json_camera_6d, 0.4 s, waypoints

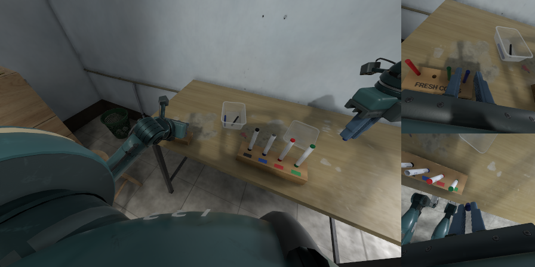R 386 0 381, 0 70 71, 99 -9 9, 12. L -73 -37 587, 29 -15 94, 93 26 -25, 26. Base. Camera 495, 0 -70 -72
{"right": {"position": [0.386, 0.000, 0.381], "rotation": [-0.128, -0.705, 0.698, 0.992, -0.090, 0.091], "gripper": 0.012}, "left": {"position": [-0.073, -0.037, 0.587], "rotation": [0.210, -0.953, -0.219, 0.932, 0.263, -0.248], "gripper": 0.026}, "base": [0.000, 0.000, 0.000]}

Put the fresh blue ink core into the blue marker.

{"right": {"position": [0.386, 0.000, 0.381], "rotation": [-0.128, -0.705, 0.697, 0.992, -0.090, 0.091], "gripper": 0.000}, "left": {"position": [-0.067, -0.039, 0.603], "rotation": [0.210, -0.953, -0.220, 0.932, 0.263, -0.249], "gripper": 0.026}, "base": [0.000, 0.000, 0.000]}
